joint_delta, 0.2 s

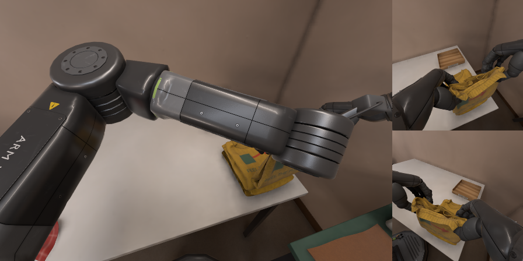R joints 80 85 -64 109 117 -67 6, 398 -315 1019, -24 39 -89, 90 43 -6, 7, tips 16 43 122, 21 67 124, 4 63 125, -12 71 121, -28 64 109. L joints 108 -10 -89 103 61 -90 141, 359 -214 1018, 7 -45 -89, -96 -27 6, 10, tips 15 -42 122, 21 -63 125, 4 -71 124, -12 -63 122, -27 -66 109. Torso joints 259. Base. Head 0 42. Camera 110 -4 1349, 70 0 -72, 0 -100 0

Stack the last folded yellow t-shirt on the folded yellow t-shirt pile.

R484507492506498524486498t500501499i500499500m500499500l500500500 L490497485505483503511496t501498500i501502500m500500500r500499500l500500500 B500500500 E499500
